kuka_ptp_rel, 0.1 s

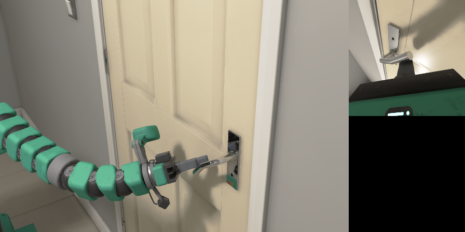R joints -33 36 7 -4 122 15 -136, 854 517 978, 50 82 28, -72 57 -38, 0. Torso joints 232. Camera 1556 7 1542, -76 46 -45, 53 85 -3

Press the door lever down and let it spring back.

PTP_REL {A1 -0.06, A2 0.01, A3 0.04, A4 -0.01, A5 -0.02, A6 0.00, A7 0.06}
GRIP(0.1)
